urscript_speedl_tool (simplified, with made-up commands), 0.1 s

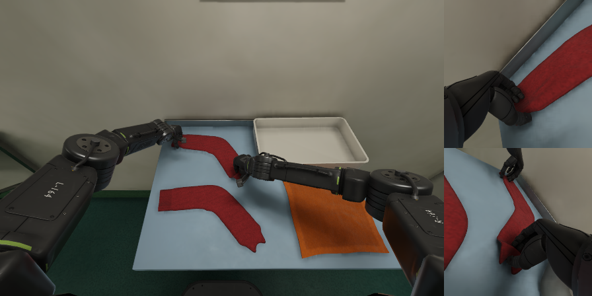R 67 660 401, -3 100 5, -45 -5 89, 19, tips 13 18 105, 18 50 106, 4 51 106, -10 52 102, -23 53 92. L -191 661 563, 0 100 6, -11 6 -99, 28, tips 12 -9 104, 18 -49 106, 4 -50 105, -10 -50 102, -24 -51 92. Base. Head 0 52. Camera 674, 0 78 62, 100 0 0

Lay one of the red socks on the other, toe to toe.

right: speedl(in_tool([-0.002, 0.016, 0.000, 0.00, 0.00, 0.00]), a=5)
right: rq_move(234)
right: set_thumb([0.000, 0.015, 0.000])
right: set_index([0.000, -0.019, -0.008])
right: set_middle([0.000, -0.034, 0.000])
right: set_ring([0.000, -0.016, 0.000])
right: set_little([0.000, -0.016, 0.000])
left: speedl(in_tool([-0.001, -0.011, 0.001, 0.00, 0.00, 0.00]), a=5)
left: rq_move(226)
left: set_thumb([0.000, 0.000, 0.000])
left: set_index([0.000, 0.027, 0.001])
left: set_middle([0.000, 0.016, 0.000])
left: set_ring([0.000, 0.016, 0.000])
left: set_little([-0.001, 0.016, 0.000])
set_base([0.000, 0.000, 0.00])
set_head([0.00, 0.00])
